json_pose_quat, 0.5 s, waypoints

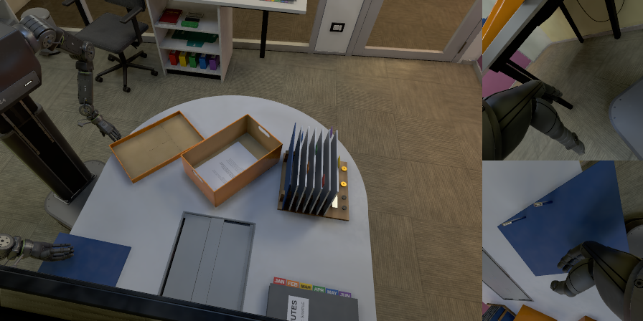R 548 -334 833, 76 64 -10, -7 -7 -100, 24, tips 13 21 105, 18 57 105, 4 58 105, -10 58 102, -24 60 92. L 107 245 593, 0 0 -100, -100 0 0, 81, tips 13 10 103, 18 -89 104, 3 -90 105, -11 -90 102, -24 -88 86. Base. Camera 1244 -344 1914, -26 51 -82, 88 48 1
{"right": {"position": [0.548, -0.334, 0.833], "rotation": [0.609, -0.673, 0.310, -0.283], "gripper": 0.024, "thumb": [0.013, 0.021, 0.105], "index": [0.018, 0.057, 0.105], "middle": [0.004, 0.058, 0.105], "ring": [-0.010, 0.058, 0.102], "little": [-0.024, 0.060, 0.092]}, "left": {"position": [0.107, 0.245, 0.593], "rotation": [0.001, 0.706, -0.709, 0.001], "gripper": 0.081, "thumb": [0.013, 0.010, 0.103], "index": [0.018, -0.089, 0.104], "middle": [0.003, -0.090, 0.105], "ring": [-0.011, -0.090, 0.102], "little": [-0.024, -0.088, 0.086]}, "base": [0.000, 0.000, 0.000]}

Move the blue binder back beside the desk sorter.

{"right": {"index": [0.018, 0.058, 0.105], "middle": [0.004, 0.058, 0.106]}, "left": {"position": [0.106, 0.245, 0.593]}, "base": [0.010, 0.065, -0.253]}
